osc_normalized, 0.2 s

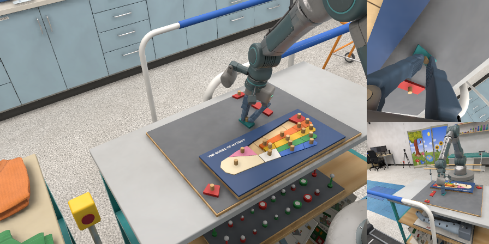R 601 -37 834, 21 10 -97, 88 42 23, 11. Base. Camera -133 571 1508, 73 -36 -58, -51 -85 -11

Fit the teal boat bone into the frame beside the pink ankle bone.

[0.004, -0.002, 0.044, 0.000, 0.003, 0.002, 0.82, 0.000, 0.000, 0.000]
